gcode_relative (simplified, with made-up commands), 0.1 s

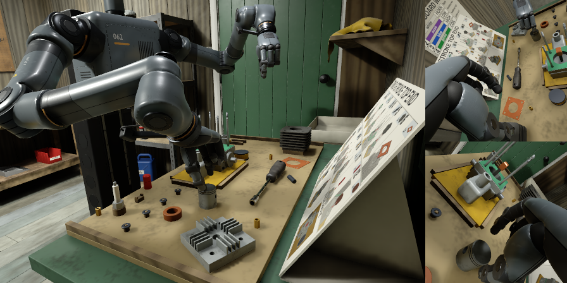R 553 -223 80, 14 18 -97, -20 97 15, 32, tips 17 13 124, 27 80 125, 6 44 75, -13 40 66. L 518 193 284, 1 0 -100, -54 84 -1, 30, tips 17 -14 124, 26 -78 125, 6 -43 74, -13 -40 66. Base. Camera 848 -650 301, -53 81 -26, 84 54 -5

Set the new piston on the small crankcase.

T1 G91 G1 X0.0 Y0.0 Z0.0 A0.0 B0.0 C0.0 S32.5
